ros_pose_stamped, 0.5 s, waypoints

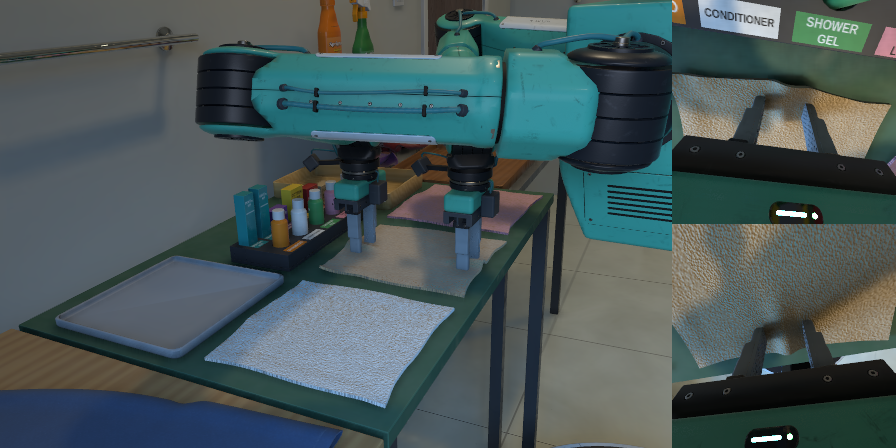R 316 39 766, 1 0 -100, 8 -100 0, 42. L 512 54 766, 0 0 -100, 7 -100 0, 43. Base. Camera -68 942 1173, 55 -77 -33, -82 -57 -6
right_pose: {position: {x: 0.3161, y: 0.0391, z: 0.7663}, orientation: {x: 0.999, y: 0.040, z: 0.003, w: 0.001}}
right_gripper: {position: 0.0418}
left_pose: {position: {x: 0.5123, y: 0.0538, z: 0.7658}, orientation: {x: 0.999, y: 0.035, z: 0.000, w: 0.001}}
left_gripper: {position: 0.0426}
base: {forward: 0.0000, left: 0.0000, turn_left: 0.000}

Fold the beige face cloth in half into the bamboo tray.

right_pose: {position: {x: 0.3160, y: 0.0393, z: 0.7647}, orientation: {x: 0.999, y: 0.041, z: 0.002, w: 0.000}}
right_gripper: {position: 0.0342}
left_pose: {position: {x: 0.5122, y: 0.0538, z: 0.7639}, orientation: {x: 0.999, y: 0.035, z: 0.000, w: -0.002}}
left_gripper: {position: 0.0353}
base: {forward: 0.0001, left: -0.0002, turn_left: 0.000}
